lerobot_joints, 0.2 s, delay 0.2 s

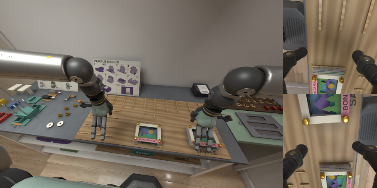R joints 127 51 -118 135 -75 15 -9, 397 -235 150, 3 -1 -100, -100 0 -3, 69, tips 0 -45 145, 23 102 129, 0 42 146, -23 101 131. L joints 128 49 -120 135 -73 18 -9, 390 225 152, -1 -1 -100, 100 -1 -1, 69, tips 0 44 145, 23 -103 129, 0 -43 147, -23 -102 129. Torso joints 672. Base. Camera 136 9 604, 72 8 -68, 11 -99 0
{"right_j1.pos": 126.7, "right_j2.pos": 51.2, "right_j3.pos": -118.1, "right_j4.pos": 135.3, "right_j5.pos": -75.3, "right_j6.pos": 14.8, "right_j7.pos": -9.1, "right_grip.pos": 55, "right_thumb_x.pos": 0.0, "right_thumb_y.pos": -44.5, "right_thumb_z.pos": 145.2, "right_index_x.pos": 23.0, "right_index_y.pos": 102.4, "right_index_z.pos": 129.2, "right_middle_x.pos": 0.0, "right_middle_y.pos": 42.4, "right_middle_z.pos": 146.4, "right_ring_x.pos": -23.0, "right_ring_y.pos": 101.1, "right_ring_z.pos": 130.6, "left_j1.pos": 128.5, "left_j2.pos": 49.3, "left_j3.pos": -120.0, "left_j4.pos": 134.9, "left_j5.pos": -73.0, "left_j6.pos": 17.9, "left_j7.pos": -8.6, "left_grip.pos": 55, "left_thumb_x.pos": 0.0, "left_thumb_y.pos": 44.4, "left_thumb_z.pos": 145.2, "left_index_x.pos": 23.0, "left_index_y.pos": -102.6, "left_index_z.pos": 129.3, "left_middle_x.pos": 0.0, "left_middle_y.pos": -42.8, "left_middle_z.pos": 146.6, "left_ring_x.pos": -23.0, "left_ring_y.pos": -102.5, "left_ring_z.pos": 129.1, "t1.pos": 671.9, "forward.pos": 0.0, "left.pos": 0.0, "turn_left.pos": 0.0}

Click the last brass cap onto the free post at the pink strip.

{"done": true}
